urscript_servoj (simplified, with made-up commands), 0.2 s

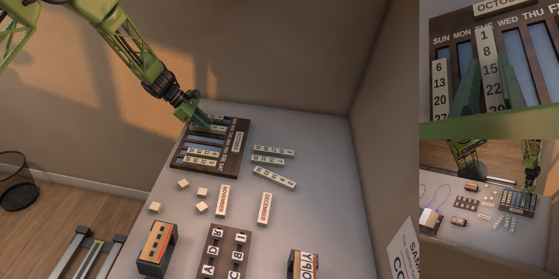R joints -15 52 99 -87 43 -41, 989 79 42, 50 -57 -65, -75 -66 0, 25. Torso joints 604. Base. Camera 490 -624 702, 44 63 -64, 82 -57 0
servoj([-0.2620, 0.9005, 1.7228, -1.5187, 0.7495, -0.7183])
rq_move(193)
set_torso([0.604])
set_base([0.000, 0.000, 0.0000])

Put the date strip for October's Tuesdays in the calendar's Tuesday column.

servoj([-0.2620, 0.9054, 1.7231, -1.5244, 0.7495, -0.7106])
rq_move(219)
set_base([0.000, 0.000, 0.0001])
